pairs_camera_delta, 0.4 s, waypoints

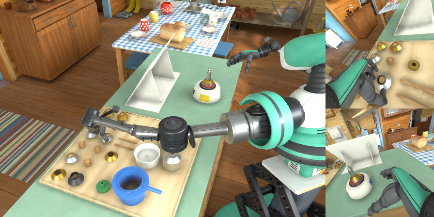R 414 -230 1426, -57 82 2, -68 -48 55, 96, tips 15 -12 123, 21 106 124, 4 106 125, -13 107 122, -28 104 102. L -259 120 1161, 22 74 64, 42 52 -75, 36, tips 15 -12 112, 15 -82 113, 6 -43 74, -10 -40 66, -22 -39 60. Base. Camera 858, 0 -78 -63

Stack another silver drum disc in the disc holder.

R: position x=+0 y=-1 z=+0 rotation rx=+0.3 ry=+0.4 rz=-0.4 thumb thumb_x=+0 thumb_y=+0 thumb_z=+0 | L: position x=+4 y=+15 z=+14 rotation rx=+0.0 ry=+0.2 rz=+0.4 grip=-1 thumb thumb_x=+1 thumb_y=-1 thumb_z=+0 index index_x=+0 index_y=+0 index_z=+0 middle middle_x=+0 middle_y=+0 middle_z=-1 ring ring_x=+0 ring_y=+1 ring_z=-1 little little_x=+0 little_y=+1 little_z=+0 | base forward=+0 left=+0 turn_left=+0.0
